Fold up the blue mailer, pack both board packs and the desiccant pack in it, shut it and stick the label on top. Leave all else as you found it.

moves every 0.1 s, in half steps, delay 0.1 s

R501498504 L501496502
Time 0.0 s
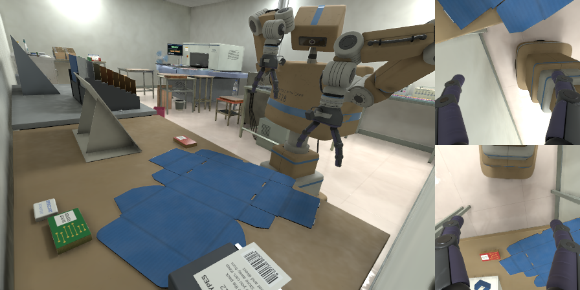C524 R550534481500600500546500411126t500426646i500574647e546461539 L582566404500600500454500589126t500575646i500426647e631482387

hold
hold
L501498504
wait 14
R497498505 Lt500499500i500501500
R482504519500504500500 Lt500488500i500512500
R462510535498506501500
R444526548498510501500 Lt500489500i500511500
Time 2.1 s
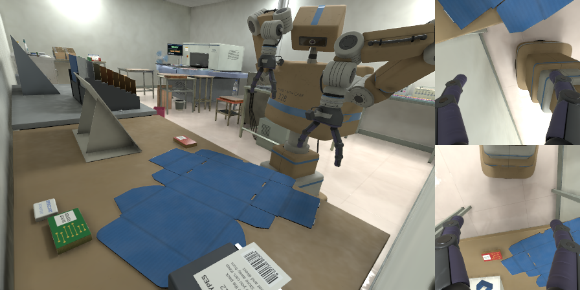C524 R547535483500600500544500410126t500426646i500574647e545462540 L582566404500600500454500589118t500568647i500433647e631482387

R436540554498512501500 Lt500493500i500510500
R430554557499512502500 Lt500494500i500511500
R425562561501514502500 Lt500495500i500511500
R434562554502512499500e448530538 Lt500494500i500511500
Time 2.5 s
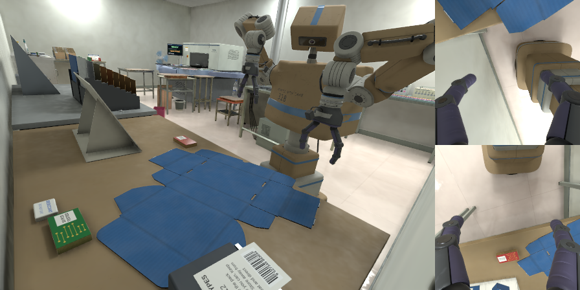C524 R535543492500600499538499408126t500426646i500574647e531465549 L582566404500600500454500589098t500558647i500444647e631482387

R444558548502510499500 Lt500493499i500511496
R456548538501508502500 Lt500493499i500511492
R468536529501506502500 Lt500492500i500512486
R484520517500504500500 Lt500492497i500508489
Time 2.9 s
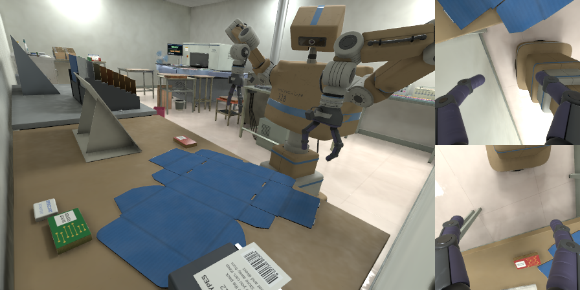C524 R521556502500600500530500405126t500426646i500574647e521472556 L582566404500600500454500589072t500549646i500460642e632482387

Lt500492494
Lt500492491i500502496
Lt500493492
Lt500496494i500501498
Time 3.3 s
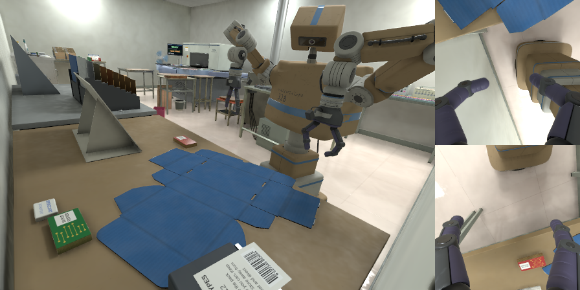C524 R519558503500600500529500404126t500426646i500574647e519473558 L582566404500600500454500589055t500539639i500467632e632482387

Lt500497496
R501496504 L501496504t500498496
L502494506t500497496
R501496504 Lt500499501i500504499
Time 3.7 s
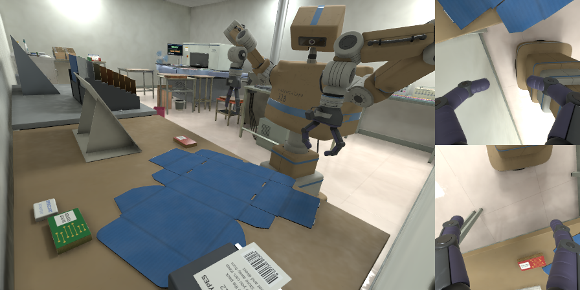C524 R519558503500600500529500404126t500426646i500574647e519473558 L582566404500600500454500589050t500535633i500468631e632482387

Lt500501502i500501500
Lt500499500i500501500
Lt500499497i500498500
R501494504 L502494501t500498497
R501486504e491502496 L502484501i500499500e496506491
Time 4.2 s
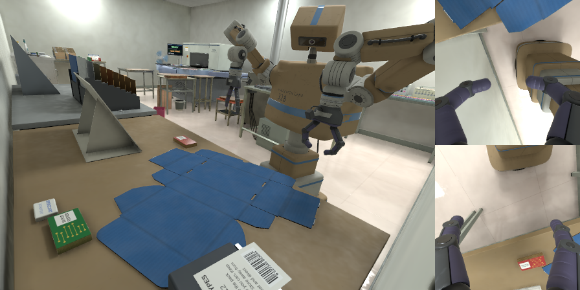C524 R519558504500600500529500404126t500426646i500574647e519473558 L582566404500600500454500589047t500533632i500470630e632482387

R502474501e484498494 L501472504e492504486
R502462501e483490492 L501460504e490494486
R501450504e488482493 L501450502e491484490
R501446504e492476494 L501448502e493474496
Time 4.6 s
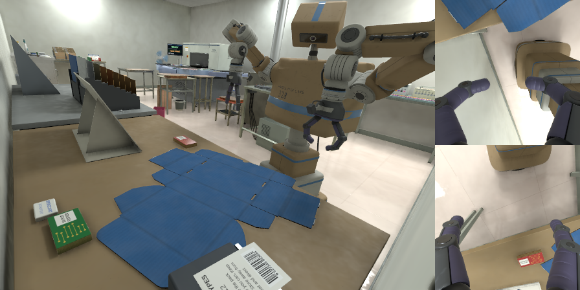C524 R519553504500600500529500404126t500426646i500574647e517472558 L582561404500600500454500589047t500532630i500468630e631482385

R503454503e494474493 L501452504e496466499
R501456504e494472493 L501454504e496460501
R501458502e494472493 L501456504e496458501
R501454502e496470493 L501454502e499456502
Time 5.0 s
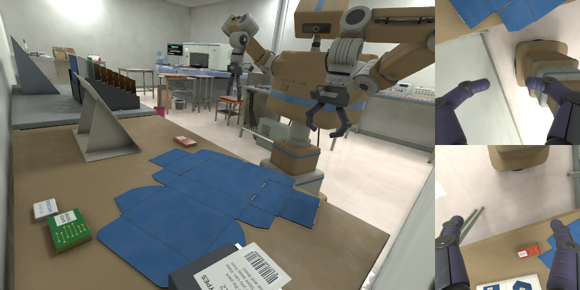C524 R520542504500600500529500404126t500426646i500574647e515466557 L582551404500600500454500589047t500532630i500468630e631475384

R503456503e498468494 L501456502e499458502
R503462503e499468496 L503460503e496462501
R501458502e501462496 L501456504e496460501
R501456502e503458495 L501456504e496458501
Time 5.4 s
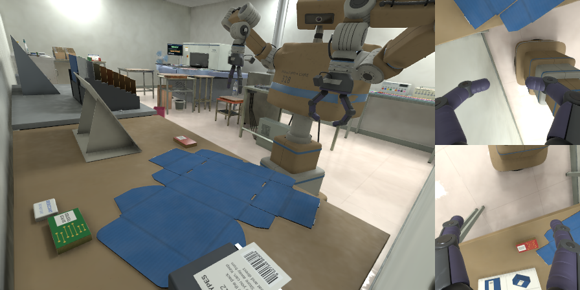C524 R520534504500600500529500404126t500426646i500574647e515459557 L582542404500600500454500589047t500532630i500468630e631466384

R501456504e503458497 L501454502e497456503
R503458503e501460498 L502458501e498458501
R501458504e501460496 L501456504e496458501
R501462504e499462496 L501462504e496460499
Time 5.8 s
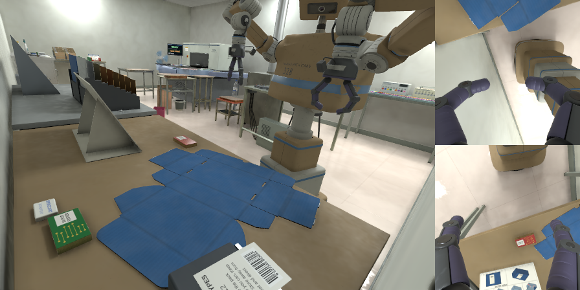C524 R519525504500600500529500404126t500426646i500574647e515450557 L582533404500600500454500589047t500532630i500468630e631457385

R501474504e497472497 L501472504e494468500
hold
hold
hold
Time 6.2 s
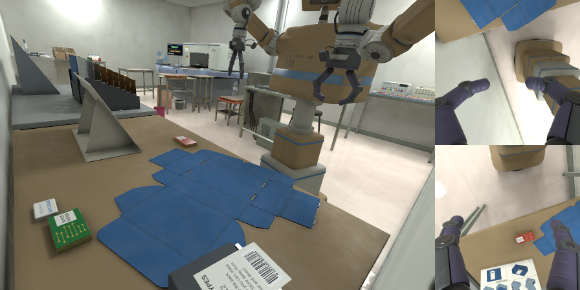C524 R519520504500600500529500404126t500426646i500574647e515444557 L582528404500600500454500589047t500532630i500468630e631451384

hold
hold
hold
B502498505
B508495515
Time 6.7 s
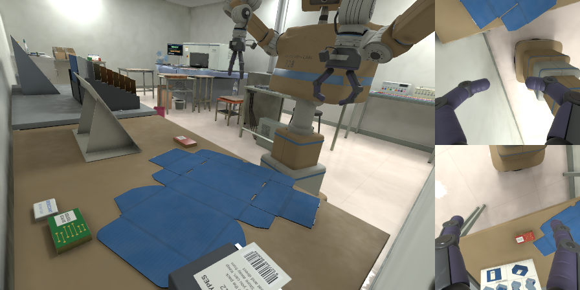C524 R519520504500600500529500404126t500426646i500574647e515444557 L582528404500600500454500589047t500532630i500468630e631451384

B514492528
R497498503 B521488540
B526485550
B532482561
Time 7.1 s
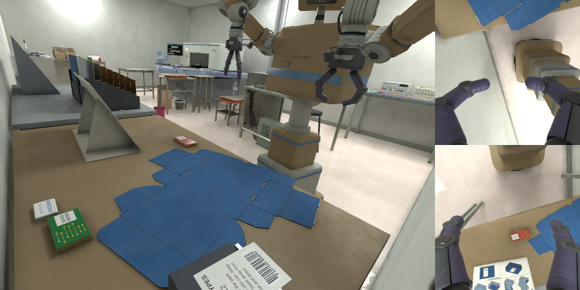C524 R514520497500600500536500407126t500426646i500574647e506444550 L584528402500600500447500585047t500532630i500468630e634451387

B535480567
B539478574
B541478577
B542477579
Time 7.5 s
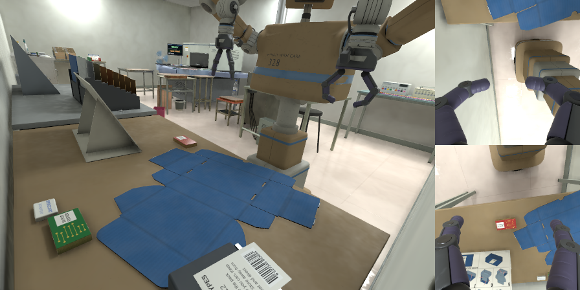C524 R503520479500600500553500415126t500426646i500574647e484444529 L590528399500600500432500573047t500532630i500468630e642451393

B541477578
B539478575
B536480569
L503496503 B533482562
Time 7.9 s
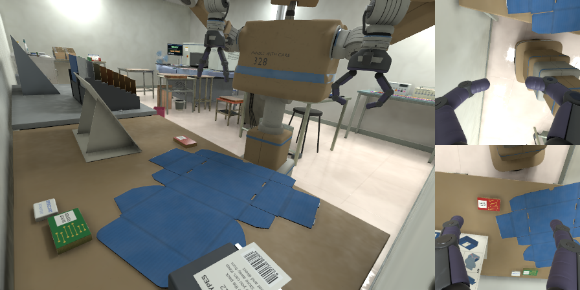C524 R494520454500600500571500430126t500426646i500574647e465444498 L597528397500600500417500556047t500532630i500468630e649451403

B529484554
B522487543
B516490532
B510495519
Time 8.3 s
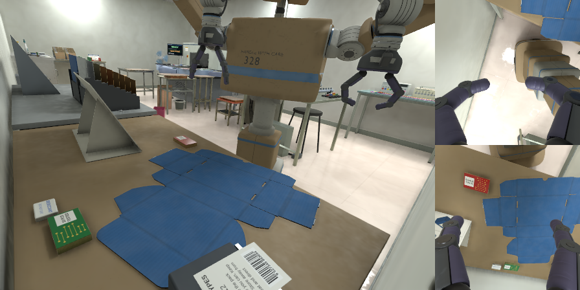C524 R491520435500600500582500442126t500426646i500574647e455444475 L602528396500600500409500542047t500532630i500468630e653451410

hold
hold
hold
hold
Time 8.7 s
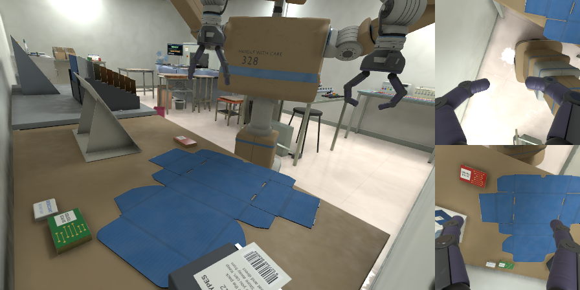C524 R492519432500600500584500445126t500426646i500574647e454444470 L604528396500600500408500538047t500532630i500468630e654451412

hold
R480510487e502496501 L484496510501474502500e488482503
R466524472e506492500 L472496520499450502500e480464509
R453540463498502501500e508496498 L465496524499440502500e474460511
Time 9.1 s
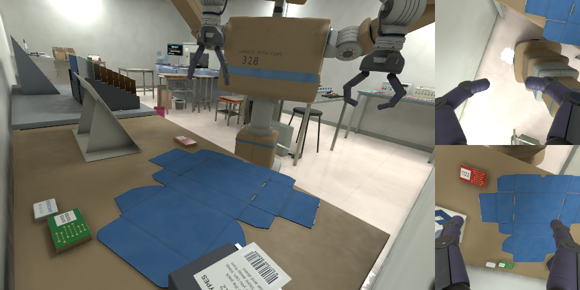C524 R491520431500600500584500445126t500426646i500574647e454444470 L603528396500600500407500537047t500532630i500468630e653450412

R447556456e507514486 L465498524501438504500e478476504
R443572449e503536472 L465500524502436506500e483492496
R442582445498502501500e501556463 L467504523502438508500e485500491
R440586445498500501500e502568460 L467506523504438507500e485502491
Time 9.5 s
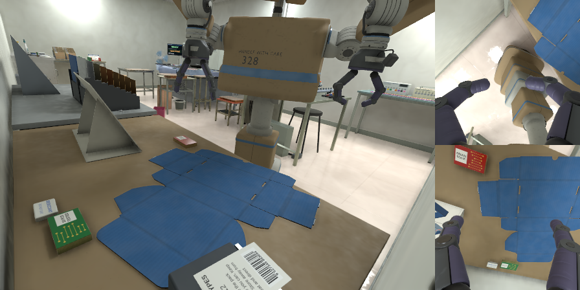C524 R480532421500600500583500444126t500426646i500574647e455446467 L595528400497600499401497488047t500532630i500468630e648444413

R441584447 L467506523504438507500e484508488
R447582456498498501500 L467510523504438507500e485514483
R460576467498498501500 L469512523506438507500
R476566479 L471514522506438509500
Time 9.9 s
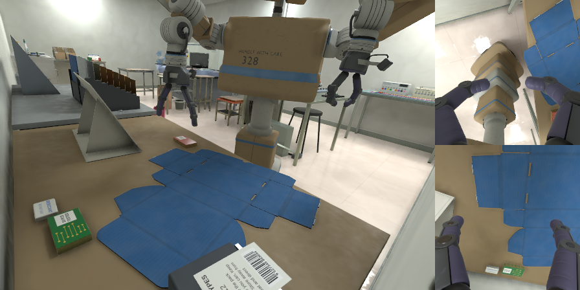C524 R468550409500600501583500444126t500426646i500574647e457460460 L588530404492600499416493446047t500532630i500468630e645445411

R489552490e506554484 L470514520506438509500
R496530499 L470516520506438509500
R499510504 L470516520508438508500
L470514520508440508500
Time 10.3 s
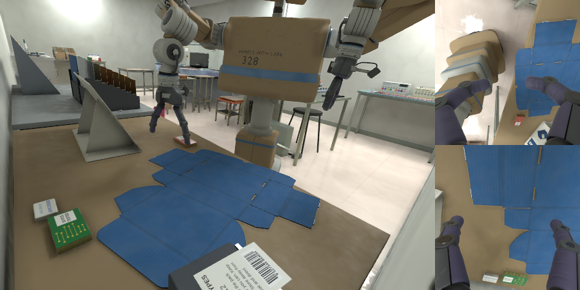C524 R465562405500600500584500445126t500426646i500574647e458470456 L582534408487599499449492414047t500532630i500468630e642447408

R501498504500500500500 L470514520508438508500e475502490
L470514520508438508500
L470514520510440508500
L468514521510438508500
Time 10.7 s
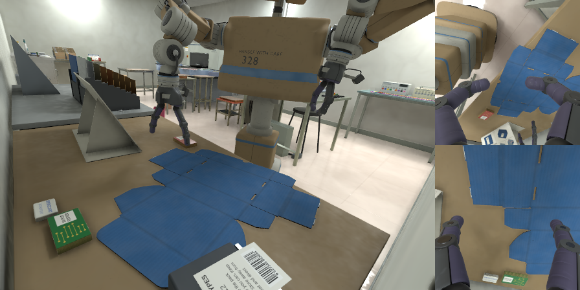C524 R465562405500600500584500445126t500426646i500574647e458470456 L575538411482598498492496400047t500532630i500468630e637448406

L468514521510438508500
L469514523510438508500
L471514522511438510500
L470512520511440510500e465506493
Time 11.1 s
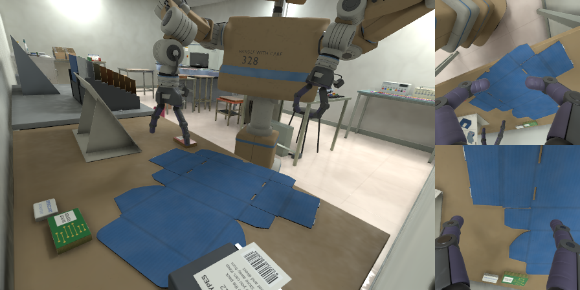C524 R465562405500600500584500445126t500426646i500574647e458470456 L568541415478597496536504407047t500532630i500468630e630450403

L470512520513438509500e458504497
L468514521513440509500e455506495
L471516522513440509500
L471516522513438509500
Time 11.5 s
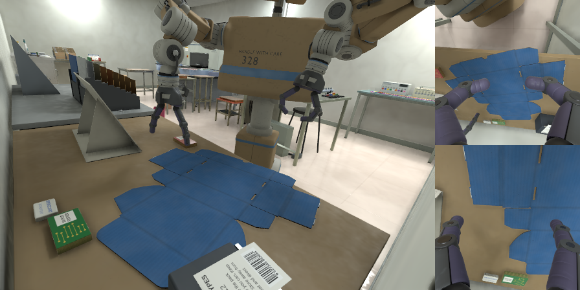C524 R465562405500600500584500445126t500426646i500574647e458470456 L562545418474596493571515432047t500532630i500468630e621450402

L472516520515440509500
L472518520515440511500
L474522519515440511500
L477524516515442511500e462520497
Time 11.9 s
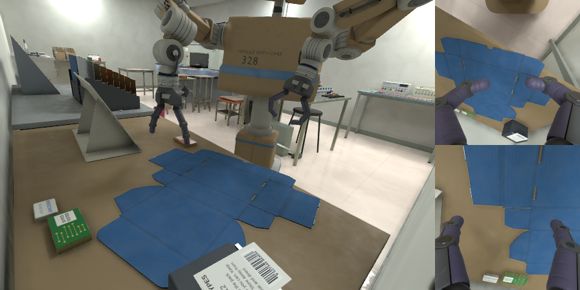C524 R465562405500600500584500445126t500426646i500574647e458470456 L555549422471595491592525471047t500532630i500468630e611453401

L481528515517440510500e463522499
L487530512517442510500
L490530509517444508500
L498520507512464505500
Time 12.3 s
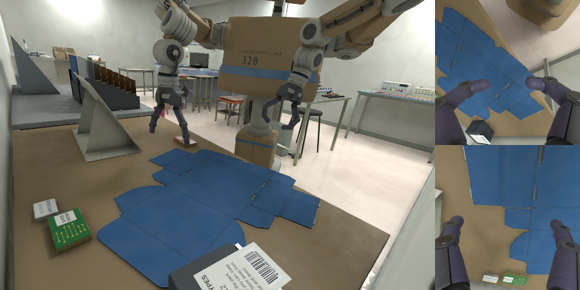C524 R465562405500600500584500445126t500426646i500574647e458470456 L551555425469594489593533515047t500532630i500468630e602458400

hold
L501498502
hold
hold
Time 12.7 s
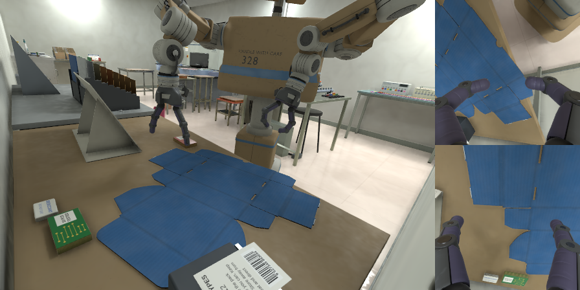C524 R465562405500600500584500445126t500426646i500574647e458470456 L550558425468594489589534531047t500532630i500468630e601461400

hold
L502498501
R503496503
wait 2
R501498504
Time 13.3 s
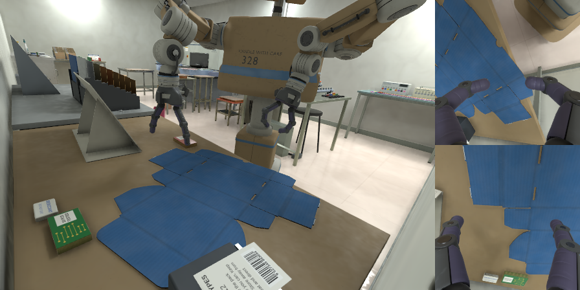C524 R465562405500600500584500445126t500426646i500574647e458470456 L550558425468594489589534531047t500532630i500468630e601461400

hold
R499512504 L501504502
R496538507 L501518502
R494564508 L499530502
R495580505500502500500 L499538502
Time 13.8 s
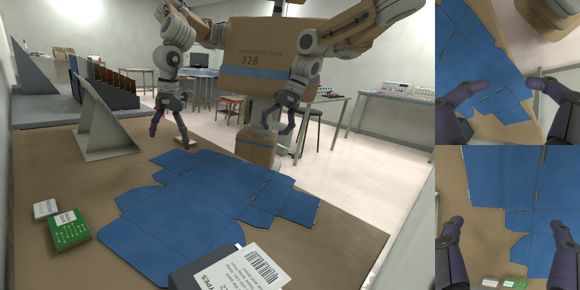C524 R464568406500600500584500445126t500426646i500574647e458472456 L550561425468594489589534531047t500532630i500468630e601463399

R497578505 L499544504
R499568504 L499550504
R501546504 L497548503
R503530503 L497544503498502501500
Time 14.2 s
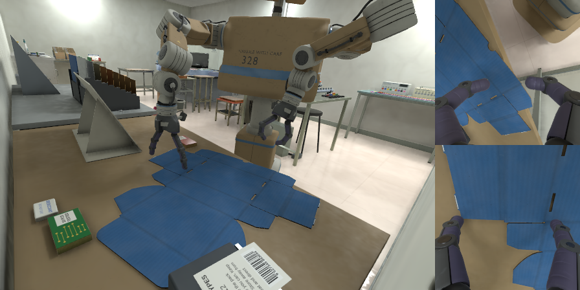C524 R463584406500600501583500444126t500426646i500574647e460484455 L549571425468594489589534531047t500532630i500468630e599472398

R501516504 L499536502e499536498
R501510504 L499530504e499528498
R501506504 L501518502e503518497
R501504504 L501506502
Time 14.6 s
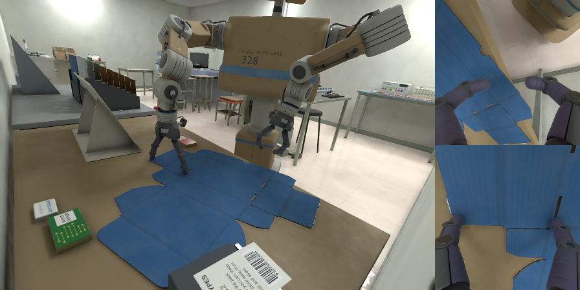C524 R463587406500600500583500444126t500425646i500574646e461488454 L549578425468594489589534530047t500532630i500468630e598481397

hold
hold
hold
R502506506500498500500e504516501 L501498502
R504508507500494500500e503520503
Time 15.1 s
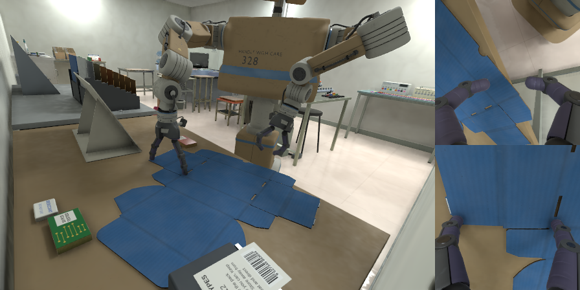C524 R463587406500600500583500444126t500425646i500575646e461488454 L549580425468594489589534530047t500532630i500468630e598482397

R505508511500492500500t500501501
R505508513500488500500t500502501i500499501
R508508514502486499500
R508508514502486499500i500497501
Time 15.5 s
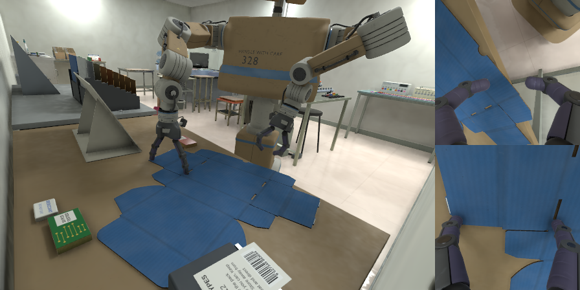C524 R464587406500600499585500447126t500424646i500575646e460489455 L549580425468594489589534530047t500532630i500468630e598482397

R508508514501488498500t500503501
R505508513499490498500i500495502
Ri500494502
Rt500505502
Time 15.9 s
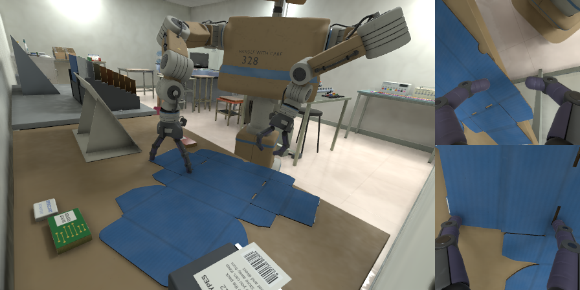C524 R465587408500600500589500454126t500423645i500577645e459489455 L549580425468594489589534530047t500532630i500468630e598482397

Ri500493503
hold
Rt500506502i500493503
R503508510501496498500i500492503
R505508511502492499500t500507503
R505508513502490499500i500491504
R506508515499488498500t500507503
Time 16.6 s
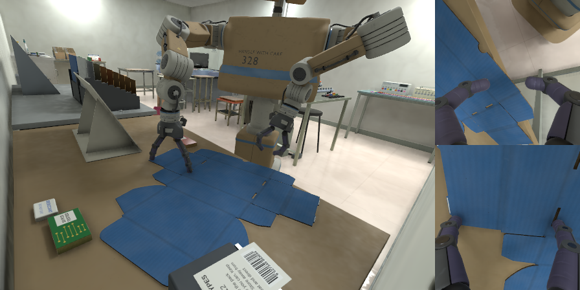C524 R465587408500600500590500456126t500424645i500577645e459488455 L549580425468594489589534530047t500532630i500468630e598482397

R508508514499488498500i500490504
R508508514502490499500t500507503
R508508514502490499500i500490503
R507508513502490499500t500507503
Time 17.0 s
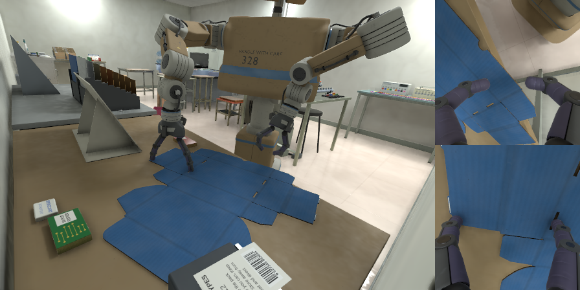C524 R466587409500600499592500462126t500424646i500575646e457488456 L549580425468594489589534530047t500532630i500468630e598482397

hold
R505510511t500508502
hold
hold
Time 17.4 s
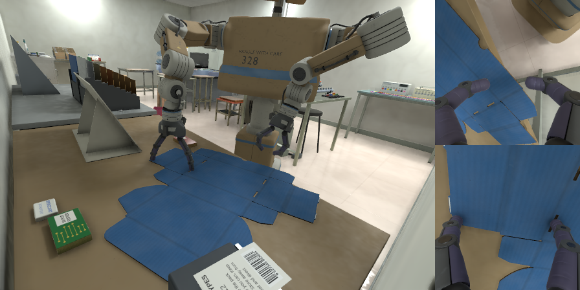C524 R466587410500600499594500465126t500424646i500574646e457487456 L549580425468594489589534530047t500532630i500468630e598482397

R502492506t500508503 L514498474502502499500
R504478501 L528496441501504498500
R527478485498496501500i500494503 L538496418501506498500
R555484473494492502500t500497499i500503499 L542496406501506496500
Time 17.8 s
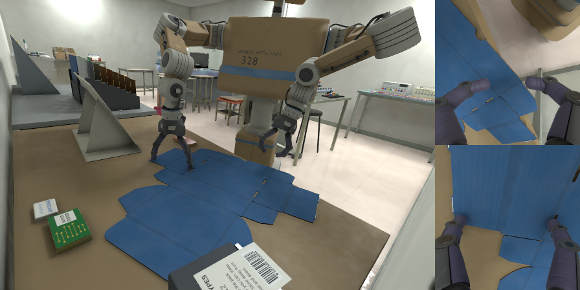C524 R466586410500600500594500466120t500431648i500568649e457486456 L552580419469594490590533529047t500532630i500468630e606481395

R576490466490490503500t500494498i500507498 L542498398501506496500e590500495
R583490460488488503500t500494498 L541498394501508496500
R579492461486486504500i500505498 L537498395501508496500
R568496468485484504500 L532496392500508494500
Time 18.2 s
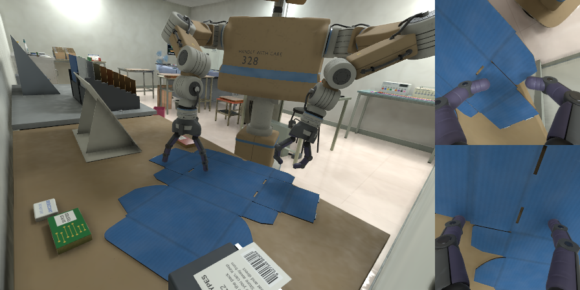C524 R480584403499600494596499472126t500427647i500572648e466486452 L561580398471595492592530525047t500532630i500468630e625480395

R546506480485486504500 L526496392500508492500
R525516492488488503500 L518500396500508494500e487514497
R508524500492492502500 L509510409499508496500
R501526502 L503522425499504496500
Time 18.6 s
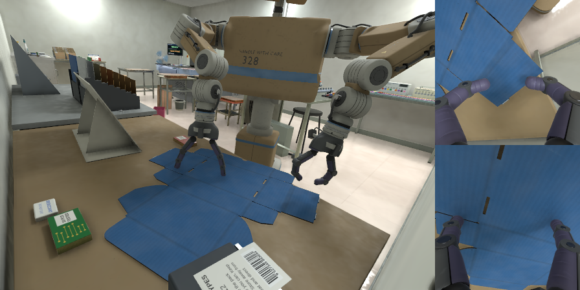C524 R491585397497599484598500482126t500426646i500574647e472487451 L567580375475597496595526520047t500532630i500468630e627480395

R499518502 L494528446
L491530465
Ri500499501 L493520481
hold
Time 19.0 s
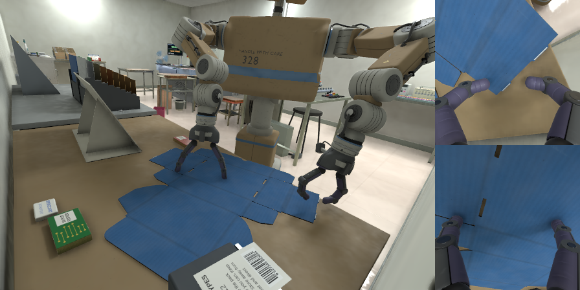C524 R491587397497598482599500483126t500424646i500575646e472489451 L567586363476597496595524518047t500532630i500468630e620486394

Ri500498501
Rt500502501
L499498502
R499516504 L499510504
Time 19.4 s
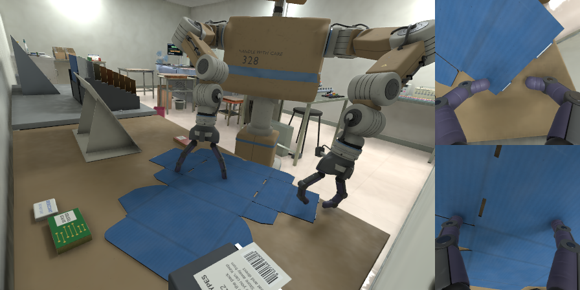C524 R491587397497598482599500483126t500424646i500575646e473489451 L567587362476597496595524518047t500532630i500468630e619487395

R499520504t500503501i500497501 L500520508
L496516507
R497522505 L491506506
Rt500504502 L488502509
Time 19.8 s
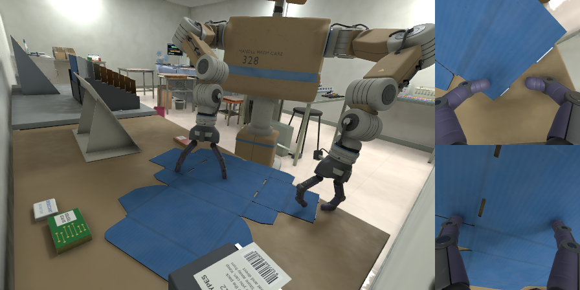C524 R492587397497598482599500483126t500424645i500575646e473489451 L567590362477597495595524518047t500532629i500468630e618489395

L484502510t500501501
Ri500496502 L484502508
Rt500505502 L487502507
L487502507
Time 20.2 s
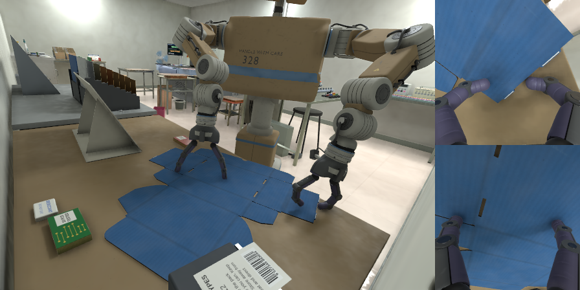C524 R491587397497598482599500483126t500424646i500575646e473489451 L565590363477597495596523518048t500533629i500468630e616489395

hold
Rt500505502i500495503 Lt500499502
L492502508t500498502
Rt500505502i500494503
R499522504t500506502 L492502508t500497502
L490498509
Ri500494502 L490494509t500497502
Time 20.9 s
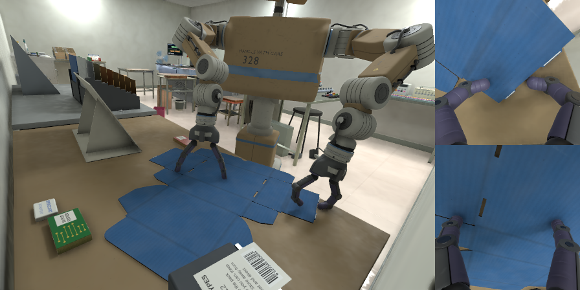C524 R491587397497598482599500483126t500424646i500575647e473489451 L565589363477597495596523518049t500534630i500468630e616489395

Ri500493502 L490490509t500496501
L490486509
Rt500507503 L488478509
L487470512t500494499
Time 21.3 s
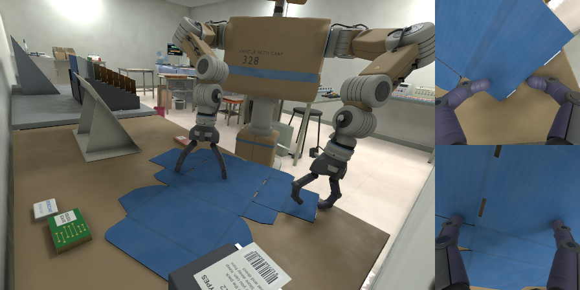C524 R491587397497598483599500484126t500424645i500575646e472489451 L564588363477597495596523518050t500535632i500468630e616488395

Ri500492503 L483466513
Rt500508503 L477466516t500492498
Rt500509503 L473466517t500492498
L470470520t500491498e489482499
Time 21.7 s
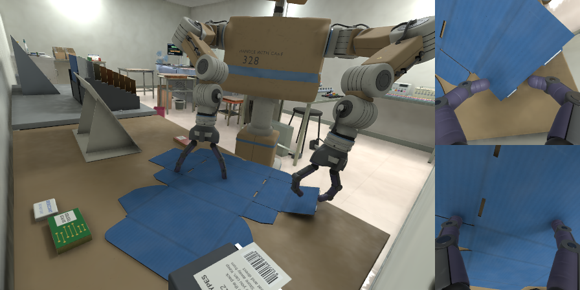C524 R491587397497598482599500484126t500424645i500575646e472489451 L563582364477597495596523518051t500536633i500468630e617484394

L466474521t500491499e485482500
Rt500510504i500491504 L466480521t500491499
L470488518t500491500
Rt500511504 L476494512
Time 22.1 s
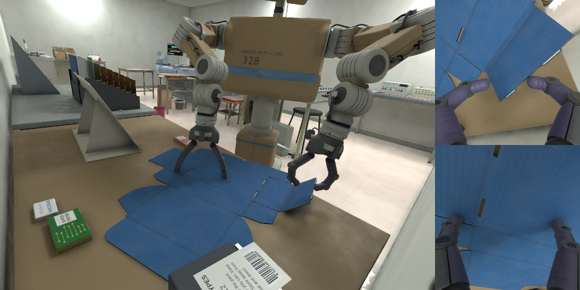C524 R491587397497598482599500484126t500424645i500575646e472490451 L560576366478597495596523518050t500534631i500468630e615480394

L495490503t500492501
Rt500511504 L506484500
Ri500490504 L503488520499496504500t500501500
Ri500489504 L489492552t500505499
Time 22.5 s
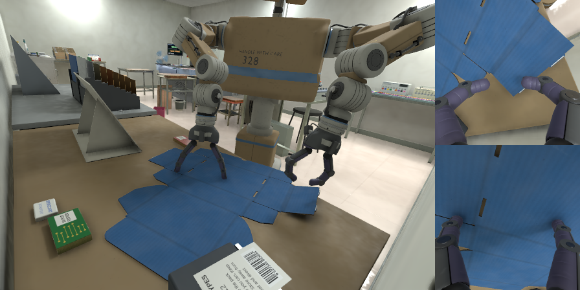C524 R491587397497598482599500484126t500425646i500576646e473489451 L559574367477597496596523518041t500526631i500468630e616478394

Ri500488504 L477500580499496504500t500506499
Rt500511504 L471504596499496504500
Ri500488504 L472510607499496504500e489510499
Ri500487504 L471514611499496504500e477512500
